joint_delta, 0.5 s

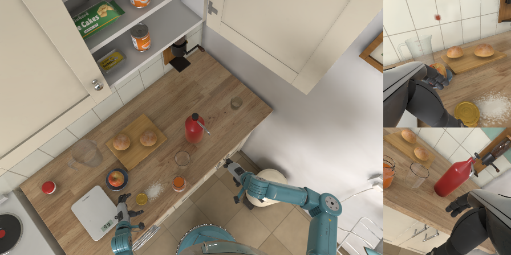R joints 65 30 -73 119 -139 81 -128, 426 -35 1097, 0 0 -100, 87 50 0, 85, tips 15 -2 125, 21 98 126, 4 97 125. L joints -37 12 35 131 37 -48 34, 295 414 992, 42 -33 -84, -72 -69 -9, 84, tips 15 3 125, 21 -95 126, 4 -97 125. Torso joints 455. Camera 181 155 2279, 37 0 -93, 3 -100 1

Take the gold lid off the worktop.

R500499500500500500500501t500499500i500499500m500501500 L539509402415408573542487t500496499i500501500m500504500
